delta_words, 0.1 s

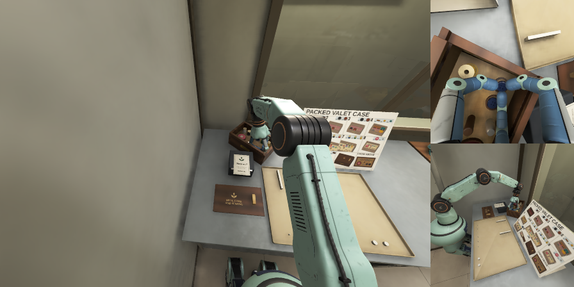R 252 607 490, 25 91 -33, -73 -4 -68, 15, tips 0 -16 132, 14 7 132, -13 7 132. Base. Camera 665, 0 75 66, 100 0 0

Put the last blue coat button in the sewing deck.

R down 1 near 1 tipaway 0 close 15t500503499i498499499m502498498 B500500500
